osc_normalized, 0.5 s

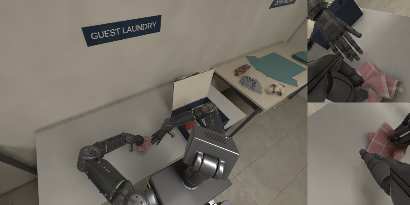R 415 -134 49, -3 -30 -95, 11 95 -30, 25, tips 47 87 63, 23 121 81, 4 127 87, -14 119 86, -33 103 71. L 447 47 63, 0 4 -100, -1 100 4, 0, tips 13 -30 104, 18 -44 106, 4 -41 106, -10 -39 103, -23 -39 92. Base. Camera 29 197 1116, 55 -32 -77, -46 -89 5

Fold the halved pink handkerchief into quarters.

[-0.170, 0.144, 0.011, 0.125, -0.039, -0.405, 0.38, 0.000, 0.000, 0.000, 0.000, 0.000, 0.000, 0.000, 0.000, 0.000, 0.000, 0.000, 0.000, 0.000, 0.000, 0.000, 0.002, 0.145, 0.303, 0.039, -0.004, 0.003, 1.00, 0.000, 0.000, 0.000, 0.000, 0.000, 0.000, 0.000, 0.000, 0.000, 0.000, 0.000, 0.000, 0.000, 0.000, 0.000, 0.000, 0.000, 0.000]
